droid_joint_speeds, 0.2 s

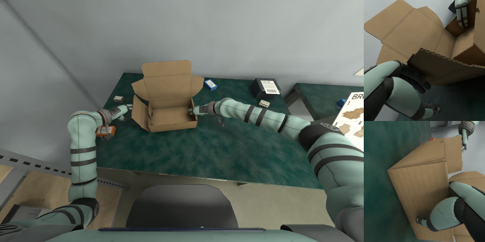R joints 56 47 -66 88 99 -25 -66, 552 -68 807, 53 20 -82, -9 98 18, 3, tips 10 38 103, 18 53 104, 4 55 105. L joints 12 15 14 116 73 -84 -16, 490 250 865, 38 -14 -91, -70 60 -39, 28, tips 13 -19 104, 17 -58 105, 4 -60 105. Torso joints 234. Base. Head 0 49. Camera 139 0 1346, 55 0 -83, 0 -100 0

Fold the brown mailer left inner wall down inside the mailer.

[0.01, 0.01, 0.00, 0.01, -0.01, 0.00, 0.02, 1.00, 0.000, 0.000, 0.000, 0.000, 0.000, 0.000, 0.000, 0.000, 0.000, 0.18, 0.13, -0.04, -0.30, 0.77, -0.06, -0.51, 0.95, -0.001, 0.001, -0.002, 0.002, -0.008, 0.000, 0.000, -0.002, 0.002, -0.003, 0.000, 0.000, 0.00, 0.00, 0.00]
